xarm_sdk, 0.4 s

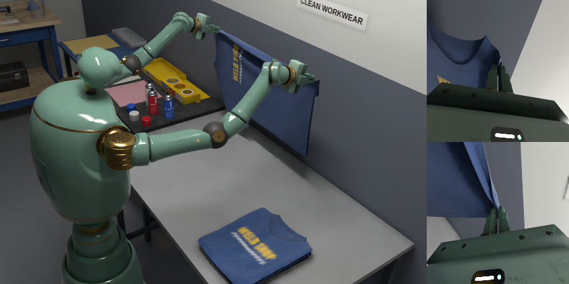R 801 -314 519, 95 0 -32, 32 0 95, 5. L 800 314 521, 95 0 -31, 31 0 95, 5. Base. Camera -332 -1337 1194, 47 69 -55, 83 -55 3
right.set_servo_cartesian([801.5, -314.2, 519.1, 108.4, 0.1, 90.1])
right.set_gripper_position(38)
left.set_servo_cartesian([799.8, 313.6, 521.3, 108.1, -0.3, 90.2])
left.set_gripper_position(41)
base.move(0.0, 0.0, 0.0)

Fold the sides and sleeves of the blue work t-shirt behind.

right.set_servo_cartesian([801.9, -315.1, 518.1, 108.0, 0.3, 90.1])
right.set_gripper_position(0)
left.set_servo_cartesian([799.7, 314.2, 521.0, 108.0, -0.2, 90.3])
left.set_gripper_position(54)
base.move(0.0, -0.1, 0.0)
